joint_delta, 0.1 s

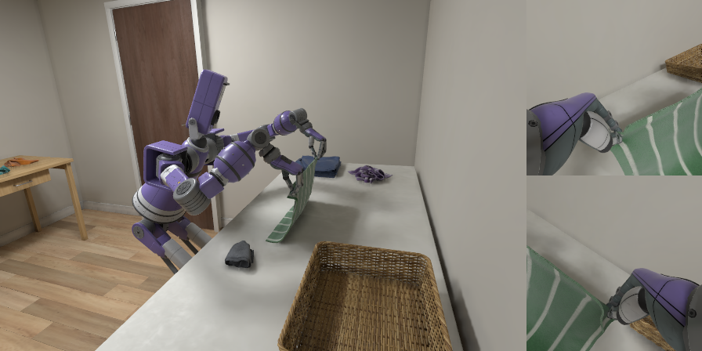R joints 113 45 -49 101 62 -91 42, 607 -185 998, 4 11 -99, 100 6 5, 0, tips 16 44 124, 23 55 127, 6 44 122, -13 47 121. L joints 129 58 -70 95 83 -73 38, 610 225 1017, 2 -27 -96, -100 8 -5, 0, tips 17 -42 123, 21 -55 127, 2 -49 124, -13 -48 122. Torso joints 291. Base. Camera 893 -1225 1393, -34 89 -30, 94 34 -5

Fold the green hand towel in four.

R487483490459483527478500t505538477i495470485m498495497r500500500 L482477494462489517480500t503465479i497528487m502508496r500500500 B500500500
